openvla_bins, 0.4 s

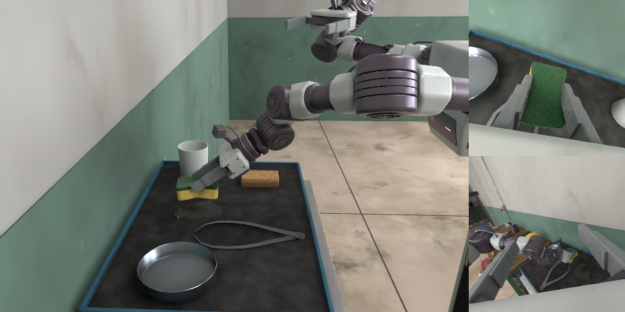R 180 -315 974, -67 36 -65, -74 -29 61, 104. L -94 64 942, -82 54 18, -5 -38 92, 47. Camera 541, -1 -92 -39

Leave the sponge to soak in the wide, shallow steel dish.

128 128 128 128 128 128 255 127 128 128 128 128 128 112
